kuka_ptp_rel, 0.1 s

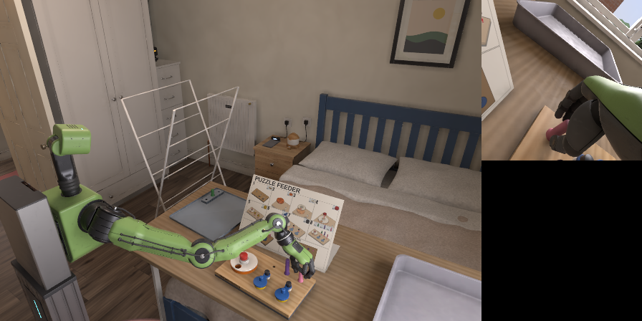R joints 50 51 50 -85 50, 500 -700 65, -2 -4 -100, 7 -100 4, 27, tips 15 26 124, 23 68 125, 6 68 125, -10 40 65. Torso joints 576. Base. Camera -373 -1116 995, 70 56 -44, 62 -79 -2

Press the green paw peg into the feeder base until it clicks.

PTP_REL {A1 0.67, A2 0.14, A3 0.55, A4 -0.93, A5 -0.51}
GRIP(27.5)
